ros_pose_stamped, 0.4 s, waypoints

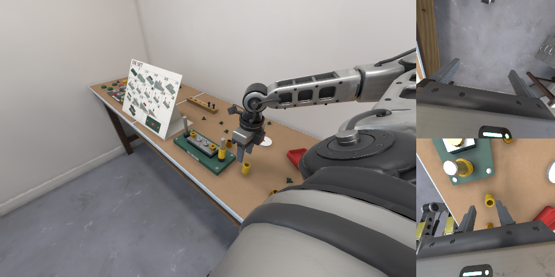R 270 -416 878, 0 -1 -100, 1 -100 1, 45. L 449 187 1144, 0 0 -100, 0 100 0, 110. Base. Head -46 40. Camera 99 -61 1264, 53 -55 -64, -72 -70 0
right_pose: {position: {x: 0.2698, y: -0.4165, z: 0.8780}, orientation: {x: 1.000, y: 0.003, z: -0.002, w: 0.005}}
right_gripper: {position: 0.0447}
left_pose: {position: {x: 0.4495, y: 0.1870, z: 1.1435}, orientation: {x: -0.001, y: 1.000, z: -0.001, w: 0.000}}
left_gripper: {position: 0.1100}
base: {forward: 0.0000, left: 0.0000, turn_left: 0.000}
head: {pan: -0.800, tilt: 0.700}

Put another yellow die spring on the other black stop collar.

right_pose: {position: {x: 0.2559, y: -0.4263, z: 0.8478}, orientation: {x: 1.000, y: 0.001, z: 0.000, w: 0.002}}
left_pose: {position: {x: 0.4495, y: 0.1867, z: 1.1436}, orientation: {x: -0.001, y: 1.000, z: 0.000, w: 0.000}}
base: {forward: 0.0002, left: 0.0000, turn_left: 0.000}
head: {pan: -0.799, tilt: 0.700}
